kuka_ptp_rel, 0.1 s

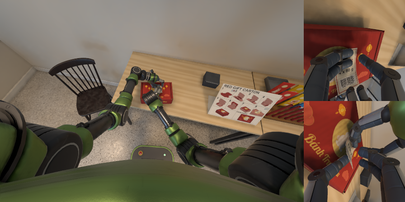R joints -37 6 92 -18 -87 52, 564 -17 916, 83 -26 -50, 49 -9 87, 17, tips 0 -18 146, 12 16 147, -12 16 147. L joints -7 27 55 73 -77 86, 628 -26 899, 4 -53 -85, 5 -85 53, 10, tips 0 17 146, 12 -11 144, -12 -10 144. Torso joints 709. Base. Camera 94 5 1694, 44 3 -90, 7 -100 0

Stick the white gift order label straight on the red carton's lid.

R: GRIP(16.1)
L: GRIP(17.6)
L: SET_index({index_x 0.0, index_y -1.1, index_z 0.5})
L: SET_middle({middle_x 0.0, middle_y -1.1, middle_z 0.7})
